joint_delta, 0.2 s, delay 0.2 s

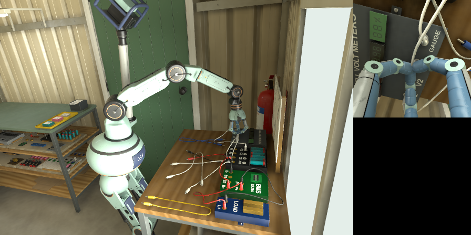R joints -23 53 62 -11 56 -134, 611 237 62, 10 -8 -99, -95 28 -12, 0, tips 0 -5 133, 10 3 131, -8 1 133. Torso joints 299. Base. Camera 714 -1020 711, -33 86 -39, 94 32 -9

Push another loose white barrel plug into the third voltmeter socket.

R499499499499507501516t500487500i506507501m491508499 B500500500
